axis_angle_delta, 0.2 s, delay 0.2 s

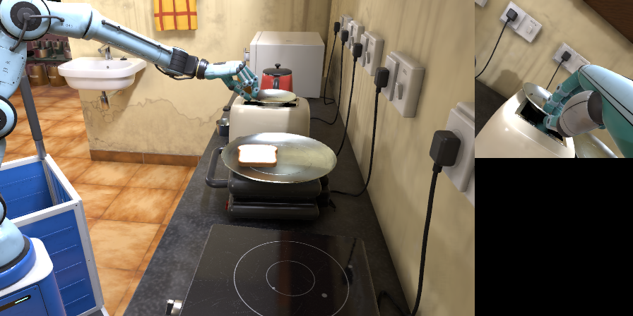R 371 806 1014, 41 46 -79, 52 60 62, 3, tips 18 45 149, 28 66 149, 7 66 149, -12 48 79, -26 47 71. Camera 1283 49 1362, -71 55 -44, 61 79 0

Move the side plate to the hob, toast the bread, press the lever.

position: 0.0 0.0 -0.1; gripper: 0.0; thumb: 0.2 1.7 -0.6; index: -0.2 -0.8 -0.3; middle: -0.1 -0.8 -0.4; ring: 0.0 0.0 -0.4; little: 0.1 0.0 -0.3
